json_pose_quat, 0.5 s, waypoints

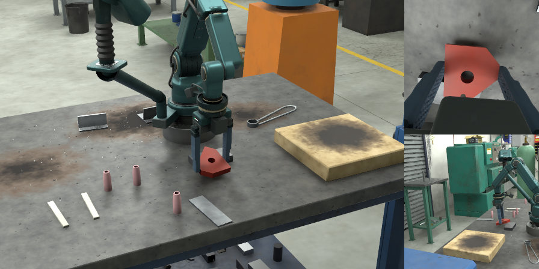R 139 -202 840, -6 9 -99, -63 -78 -4, 69. Camera 553 -1313 1466, -33 84 -42, 93 36 -2
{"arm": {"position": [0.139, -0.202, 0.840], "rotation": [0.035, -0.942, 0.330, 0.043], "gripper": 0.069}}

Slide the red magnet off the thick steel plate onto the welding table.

{"arm": {"position": [0.137, -0.204, 0.832], "rotation": [0.025, -0.925, 0.376, 0.046], "gripper": 0.059}}
